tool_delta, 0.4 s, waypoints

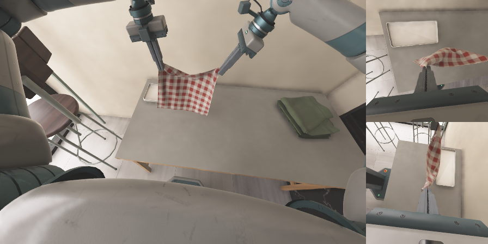R 166 331 463, -41 91 6, 14 0 99, 2. L -97 328 491, 17 98 -1, 98 -17 -7, 2. Base. Head 8 58. Camera 696, 0 85 53, 100 0 0

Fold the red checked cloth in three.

R501500499500499500499 L500500502500500501499 B500501501
